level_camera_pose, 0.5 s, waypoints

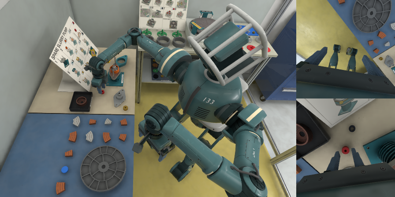R -220 855 720, 0 100 0, 26 0 97, 37. L 61 642 272, 0 100 0, -61 0 79, 110. Base. Camera 889, 6 79 61, 100 -8 0
R445714430500600500526500597037 L515661318500600500439500579110 B500500500

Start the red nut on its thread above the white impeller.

R445719430500600500526500597000
